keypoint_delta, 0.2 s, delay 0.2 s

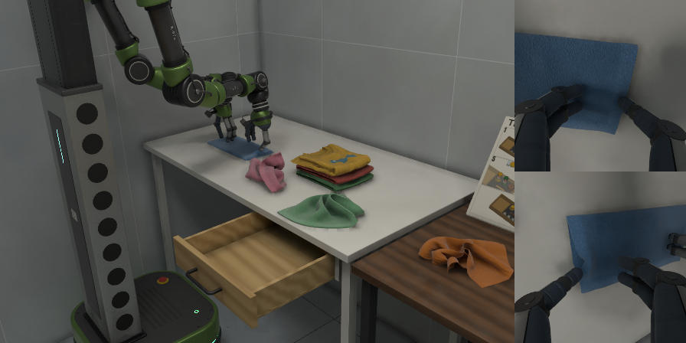R -35 646 1834, -20 92 34, -56 -39 73, 44, tips 0 -31 145, 12 30 146, -12 30 146. L -163 673 2003, 4 100 -1, -61 3 79, 44, tips 0 31 146, 12 -30 147, -12 -30 147. Base. Camera 1479, -2 38 92, 100 5 0

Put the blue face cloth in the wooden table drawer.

R500500500503501496498498503t500500500i500500500m500500500 L498507503504501494496501505t500494499i500504499m500505499 B500500500
